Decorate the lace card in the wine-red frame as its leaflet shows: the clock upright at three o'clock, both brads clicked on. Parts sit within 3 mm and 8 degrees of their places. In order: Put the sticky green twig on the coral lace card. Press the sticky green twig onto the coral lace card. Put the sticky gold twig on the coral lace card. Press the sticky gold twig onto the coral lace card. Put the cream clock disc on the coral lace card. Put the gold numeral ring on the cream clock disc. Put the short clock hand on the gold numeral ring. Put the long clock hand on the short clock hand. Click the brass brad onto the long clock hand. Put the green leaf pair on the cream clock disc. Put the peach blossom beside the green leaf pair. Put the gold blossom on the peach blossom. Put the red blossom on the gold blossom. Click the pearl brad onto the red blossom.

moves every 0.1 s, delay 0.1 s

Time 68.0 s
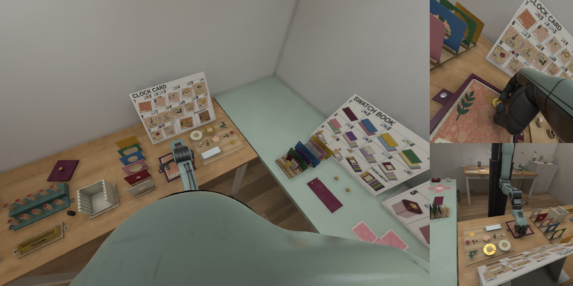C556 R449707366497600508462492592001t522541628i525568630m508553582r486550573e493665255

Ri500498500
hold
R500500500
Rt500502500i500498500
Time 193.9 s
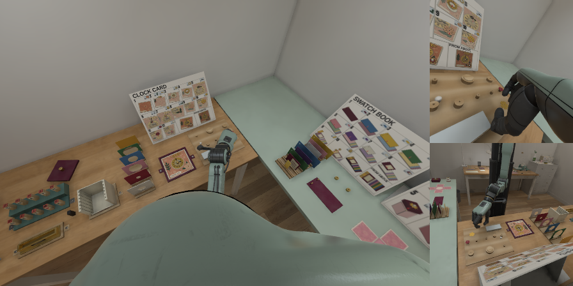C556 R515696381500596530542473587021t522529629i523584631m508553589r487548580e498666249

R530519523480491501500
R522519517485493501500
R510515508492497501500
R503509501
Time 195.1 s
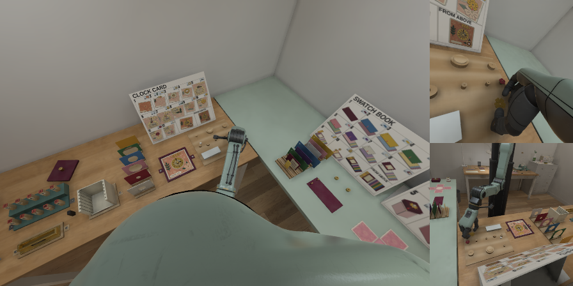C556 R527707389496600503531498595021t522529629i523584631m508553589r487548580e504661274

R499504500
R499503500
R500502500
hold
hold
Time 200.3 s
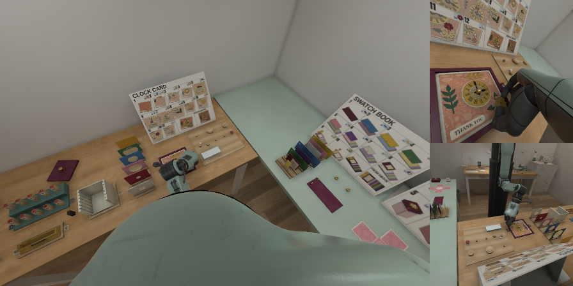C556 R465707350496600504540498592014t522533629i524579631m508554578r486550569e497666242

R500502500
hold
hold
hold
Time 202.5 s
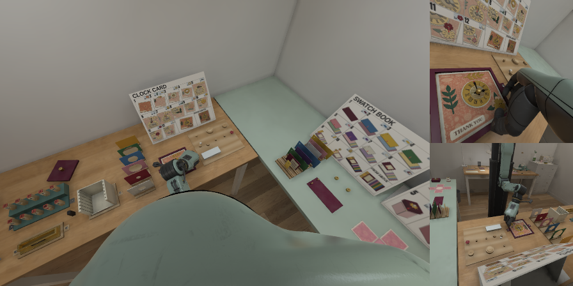C556 R465706350496600504540498592021t522529629i523585631m508552587r487549577e497666243

R503490493m500500502
R502494495r500500501
hold
hold
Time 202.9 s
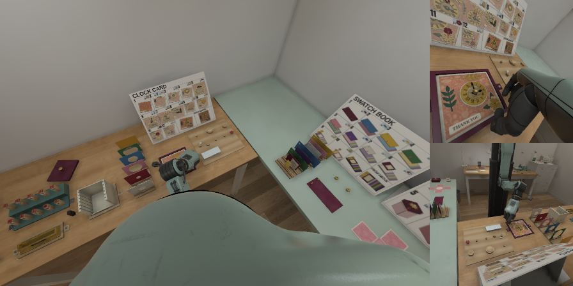C556 R466702348496600504540498592021t522529629i523584630m508552589r487548579e498666242

R500500500
R500499500t500502500i500498500
R503493502502499500500t500501500i500499500
R508488506505497501500t500503499i500497499m500500499r500500499
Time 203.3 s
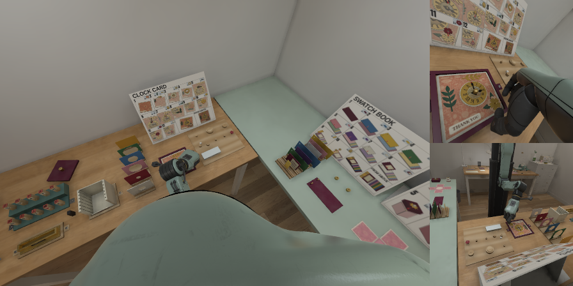C556 R466701348497600504540498592020t522529629i523583630m508552589r487548580e498666242

R517486514511494501500t500501500i500499500m500501500r499500500
R526486522516491501500t500501500r499500500
R532489527518489500500t500501500i500498500m500500499r500500499
R535493529519488498500i500499500m500500501r501500500
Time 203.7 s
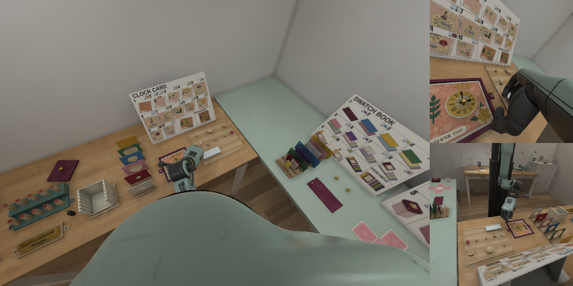C556 R473695355494598518532485594018t522531628i523582630m508553589r486548579e500666236

R535496530516488495500m500500501
R534497530513489493500t500503500i500497499m500500499r500500499
R533498531509490493500t500500501i500499500m500499500r500500501
R533500531505491492500t500502500i500498500m500500499r500500499
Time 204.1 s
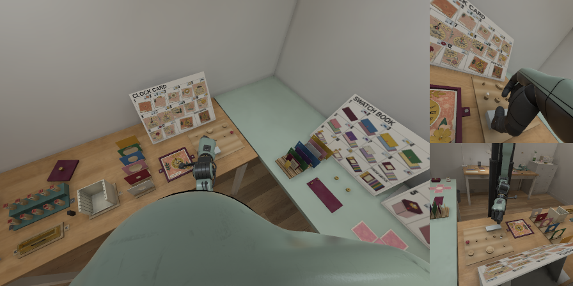C556 R488693369494592539512462592015t522532628i523580630m508553589r487548579e498666234

R534500533502490491500t500499500i500501500m500500501r500500501
R537501536497489492500i500501500
R538503538492488492500
R534504536488489494500
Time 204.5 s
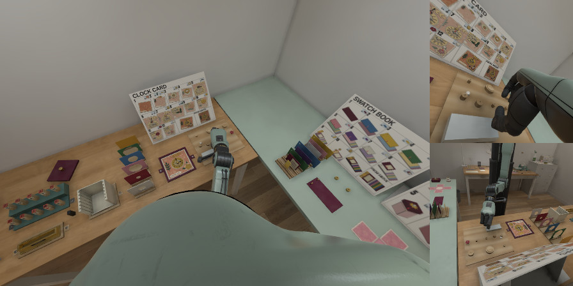C556 R504693384499592540492460591014t522533628i523580630m508552589r487548579e498666250

R530505532487490496500
R528505528487491497500
R524507524487492498500
R521510522487493500500
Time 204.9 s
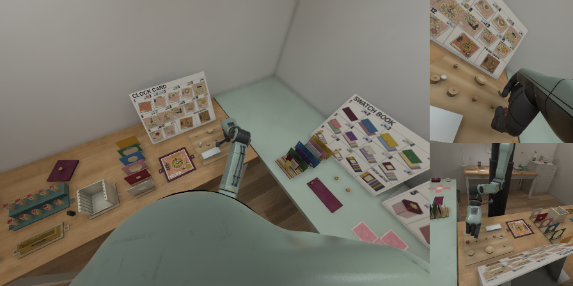C556 R518696398500598522475479594015t522532628i523580630m508552589r487548580e507660276

R519511520488493500500
R513511514492495500500
R506509506496498500500
R502505501
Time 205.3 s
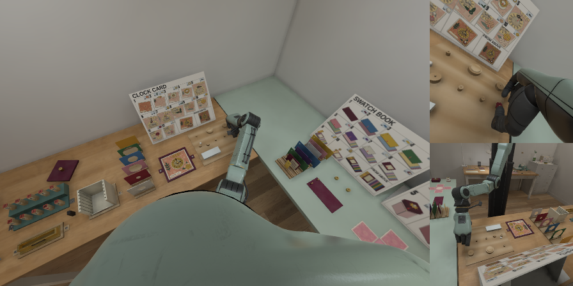C556 R525701405499600504465496593015t522532628i523580630m508552589r487548580e514650295

R500501500
hold
hold
hold
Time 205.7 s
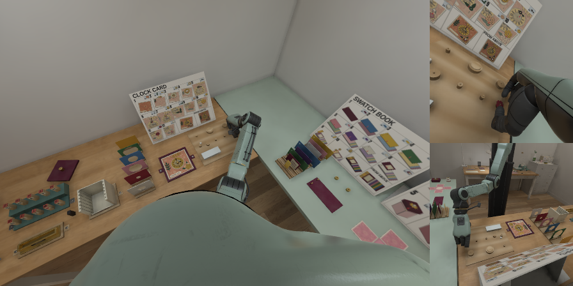C556 R526702406499600503464497593015t522532628i523580630m508552589r487548580e515649296

hold
R501500500500502500500
R502502501500503500500
R501503501
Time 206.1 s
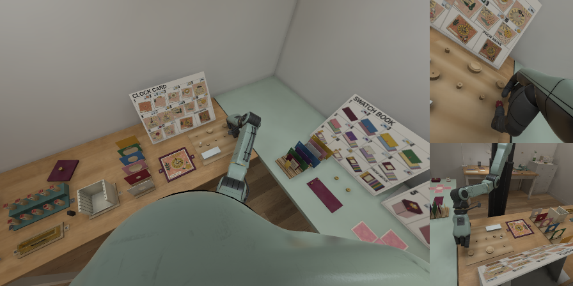C556 R526703406499600503465497594015t522532628i523580630m508552589r487548580e515650296

R501504500500501500500
R500504499
R500504499
R500503500
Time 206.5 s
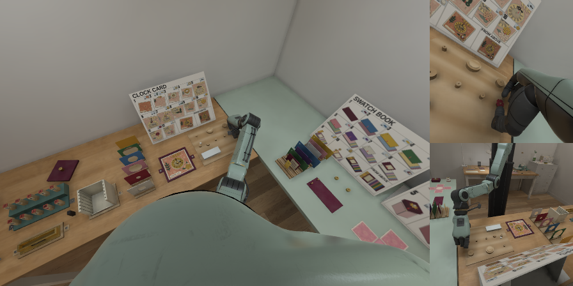C556 R527704406499600503468497595015t522532628i523580630m508552589r487548580e515650296

R500502500
R500501500
Rt500501500i500499500
Rt500505500i501496500
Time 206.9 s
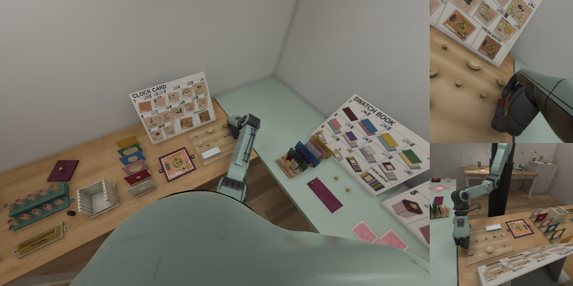C556 R527705406499600503467497594015t522532628i523580630m508552589r487548580e515650295

hold
Ri500496500
Rt500502500i500496500
Ri500496500
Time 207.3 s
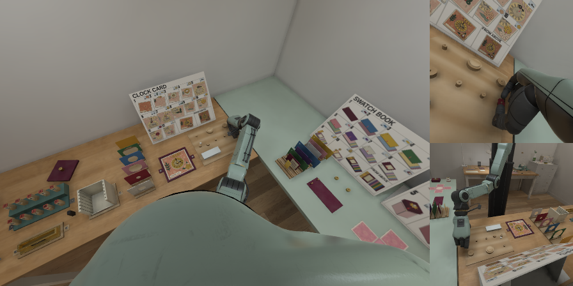C556 R527705406499600503467497594008t523537628i524575630m508552589r487548580e515650295

Rt500502500i501496500
Rt499500500i500500501
Rt500500499i500498499m500500499r500500499
Rt500501499i500497498m500500496r500500496
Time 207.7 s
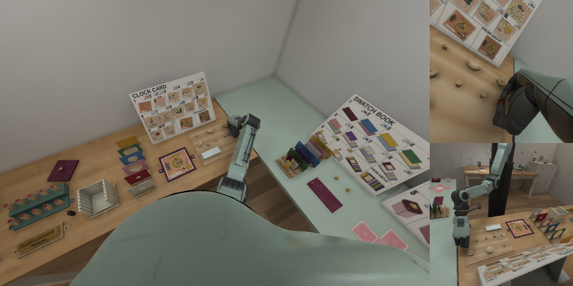C556 R527705406499600503467497594006t522538629i524573631m508552589r487548580e515650296

hold
Ri500497499m500500496r500500496
Rm500500496r500501497
R500498500
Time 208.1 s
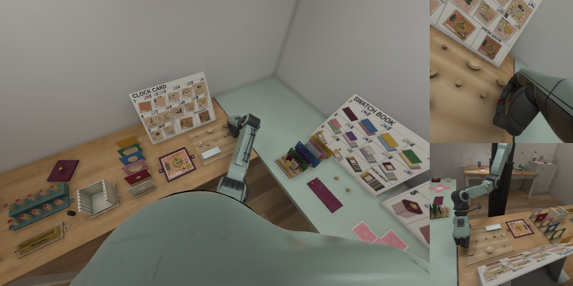C556 R527705406499600503467497594005t522538628i524572630m508552585r487549575e515650295

R500496500
R500493500
R500491499
R500490499
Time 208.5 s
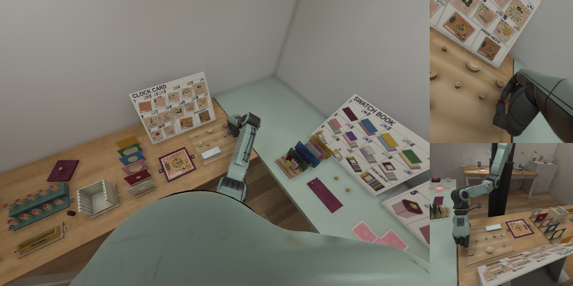C556 R527703406499600503467497594005t522538628i524572630m508552582r487549573e515650296

R500491500
hold
R500498500
hold
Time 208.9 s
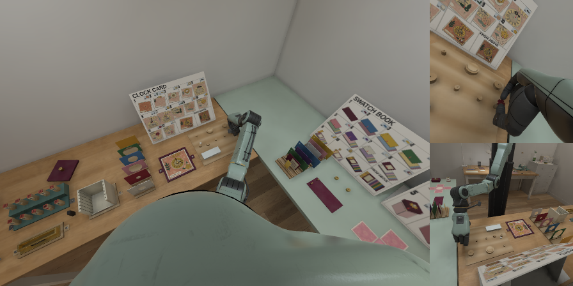C556 R527700406499600503467497595005t522538628i524572630m508552582r487549573e515650296

R500500500
R499500500
R497494497502500500500
R494489493505500499500
R487488486510500498500
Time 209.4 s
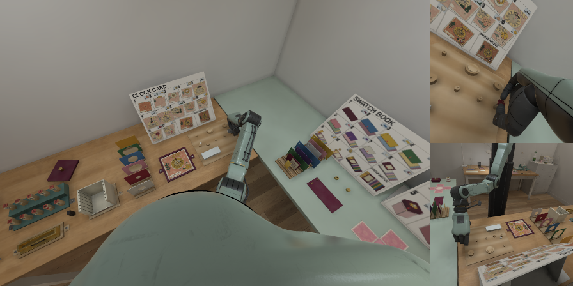C556 R526699405499600504468495594005t522538628i524572630m508552582r487549573e514650294

R479489480515501498500
R474491475517501499500t500503499
R471494472517501500500m500500499r500500499
R470496470517501500500t501504499i501497499r500501498
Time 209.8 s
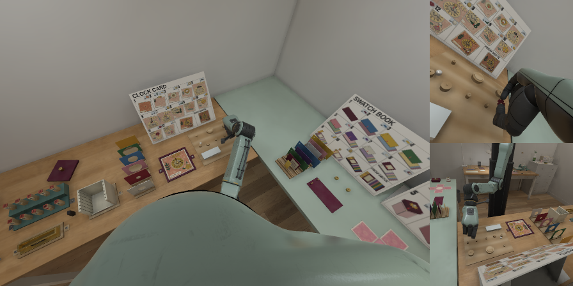C556 R518694398502597524468477592005t522538628i524572630m508552582r487549573e507660277

R466497466516501501500m500501498r500501498
R460498462514500503500m500501497r500501498
R458501461508500504500i500496499r500500498
R458503462503501505500
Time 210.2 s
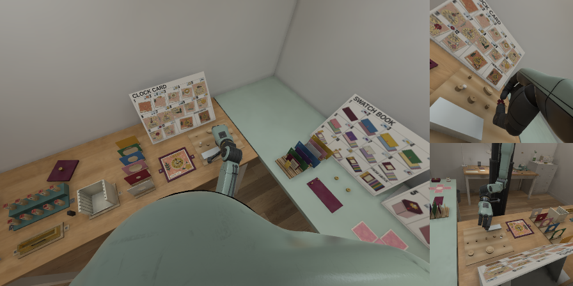C556 R503692384501589546470456585005t523539628i525572631m508553580r487551571e498666250

R458504463496501505500
R458506464489500505500
R458508466483500503500
R458512467479500501500
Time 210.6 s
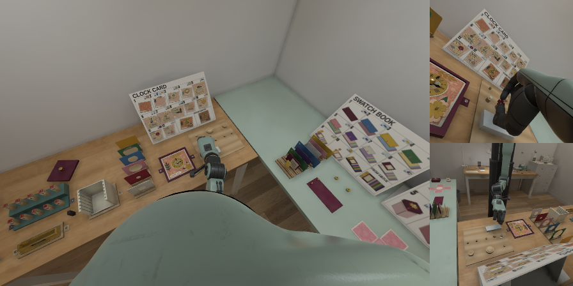C556 R484693367496591542474458587005t523538629i524571631m508553579r487550570e497665233

R462517471477501499500
R467523476477501497500
R478521485483501497500
R490516493491500499500
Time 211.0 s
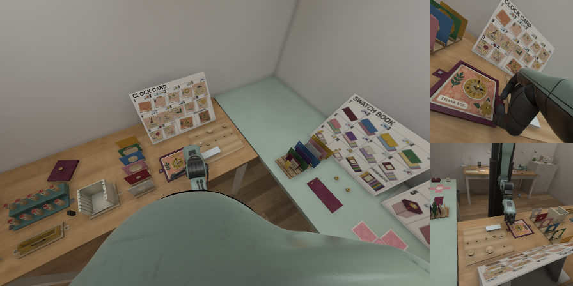C556 R467701353498599511476489596005t523538629i524571631m508553579r487550570e499666236

R497509497
hold
R500500501
hold
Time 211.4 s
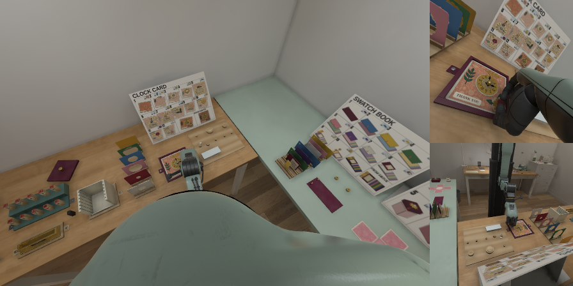C556 R465706350499600504476496597005t523538629i524571631m508553579r487550570e498666238

hold
hold
R500500499
R500501499500501500500
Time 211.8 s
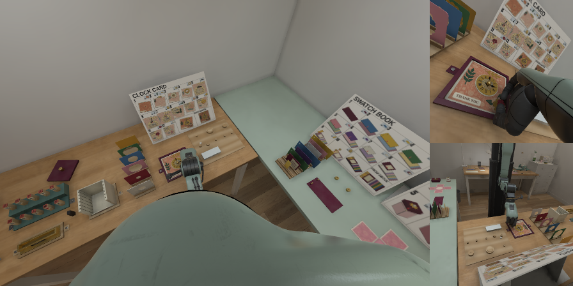C556 R465706351499600503475496597005t523538629i524571631m508553579r487550570e498666239

R500502500
R500502500
R500502500
R500503500
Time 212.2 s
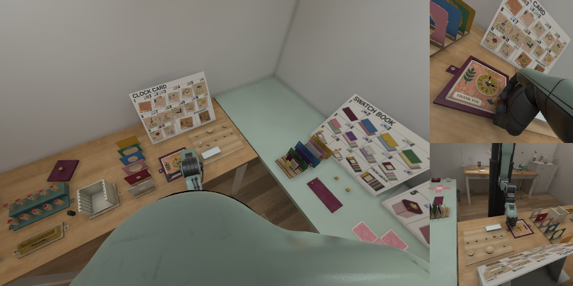C556 R465706350499600503476496597005t523538629i524571631m508553579r487550570e498666238

R500503500
R500502500
hold
hold
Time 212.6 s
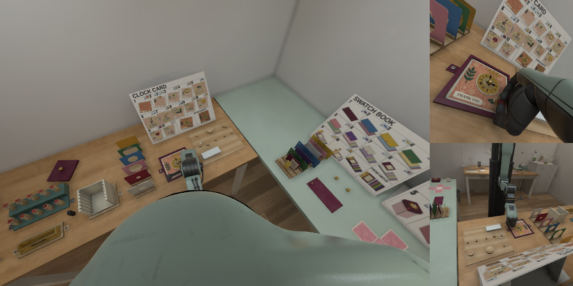C556 R465708350499600503476496597005t523538629i524571631m508553579r487550570e498666238

hold
Rm500500499r500501499
Rt500502499i500499498m500500502r500500502
Rt500499500i500503499m500499507r500499506
Rt500497500i500505500m500498509r500499507
Ri499506500r500499507
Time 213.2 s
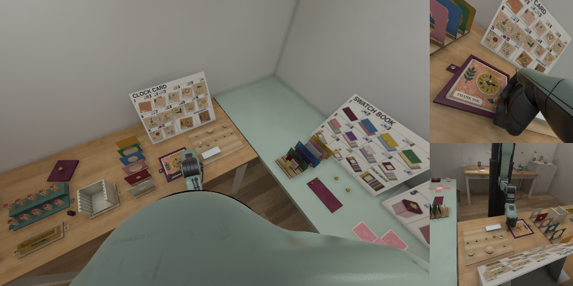C556 R465708350499600503476496597005t522538628i524573630m508552583r487550574e498666238

Rt500497500m500501505r500499505
Ri500501500m500501503
R500498500
R500495500t500501500
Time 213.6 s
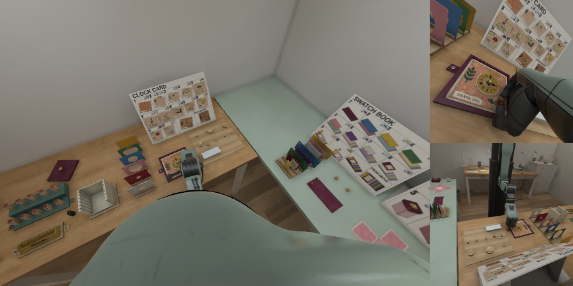C556 R465707350499600503476496597011t522535628i524578630m508552589r487549580e498666238

R500491500t500501500
R501489499
R503488498
R506490496
